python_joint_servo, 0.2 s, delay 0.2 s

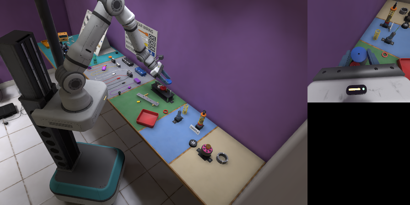R joints -48 34 121 -100 40 -33, 531 308 149, 76 -11 -64, -14 -99 0, 50. Torso joints 532. Base. Camera 527 -692 853, -5 74 -67, 99 13 7
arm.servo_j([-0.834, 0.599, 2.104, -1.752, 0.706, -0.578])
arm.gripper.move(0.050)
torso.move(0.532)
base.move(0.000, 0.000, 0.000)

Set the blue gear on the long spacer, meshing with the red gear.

arm.servo_j([-0.841, 0.685, 2.098, -1.851, 0.720, -0.460])
arm.gripper.move(0.044)
